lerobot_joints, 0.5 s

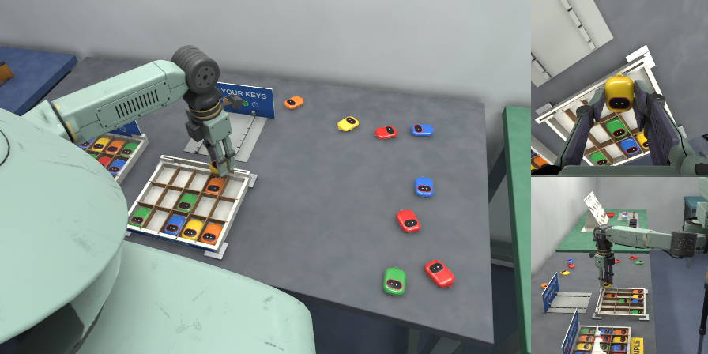R joints -75 106 88 110 74 86 -4, 667 145 80, 1 0 -100, -51 -86 0, 39. Torso joints 617. Base. Camera 117 -201 736, 60 26 -75, 30 -95 -9
{"j1.pos": -75.0, "j2.pos": 106.4, "j3.pos": 87.8, "j4.pos": 110.0, "j5.pos": 74.0, "j6.pos": 85.9, "j7.pos": -4.3, "grip.pos": 33, "t1.pos": 616.8, "forward.pos": 0.0, "left.pos": 0.0, "turn_left.pos": 0.0}

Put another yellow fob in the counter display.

{"j1.pos": -91.8, "j2.pos": 106.9, "j3.pos": 88.2, "j4.pos": 111.9, "j5.pos": 73.7, "j6.pos": 85.3, "j7.pos": -11.0, "grip.pos": 28, "t1.pos": 616.7, "forward.pos": 0.0, "left.pos": 0.1, "turn_left.pos": 0.0}
